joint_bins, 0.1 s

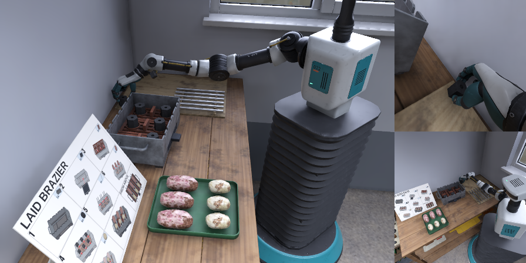R joints 50 48 46 54 -50 -27, 589 -675 842, 27 -6 -96, 94 -20 27, 37, tips 15 20 124, 24 72 125, 6 72 125, -10 40 65, -21 39 59. Torso joints 256. Base. Camera 1107 561 1561, -51 -65 -57, -80 60 3

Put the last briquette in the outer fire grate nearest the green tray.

128 128 128 128 128 128 57 128 128 128 128 128 127 128 128 128 128 128 127 129 128 127 128 128 128 128
